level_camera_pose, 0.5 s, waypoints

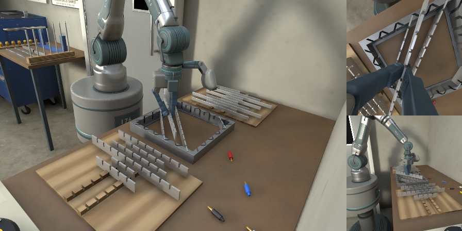R 10 375 712, 1 100 0, 99 -1 16, 3. Base. Camera 1273, 3 47 88, 100 -6 0
R502594428501600500599499516003 B500500500

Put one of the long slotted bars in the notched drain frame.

R505598432501600501599499510000
